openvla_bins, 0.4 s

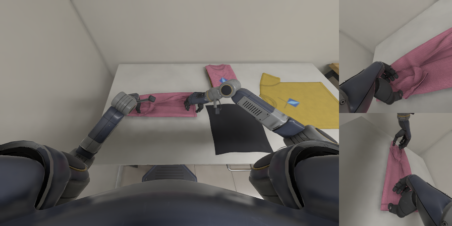R 133 -19 650, 0 50 87, -94 -30 17, 35, tips 15 22 124, 21 72 125, 4 72 125, -13 73 121, -28 75 109. L -176 -31 649, 0 49 87, 23 85 -48, 36, tips 15 -21 124, 21 -72 125, 4 -72 125, -12 -73 122, -28 -75 110. Base. Head 0 60. Camera 1407, 0 -50 -87

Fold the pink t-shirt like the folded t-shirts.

128 128 128 128 128 128 93 128 128 128 128 128 128 128 128 128 128 128 128 128 128 128 135 139 137 127 125 124 95 128 128 128 128 128 128 128 128 128 128 128 128 128 128 128 128 128 128 128 128
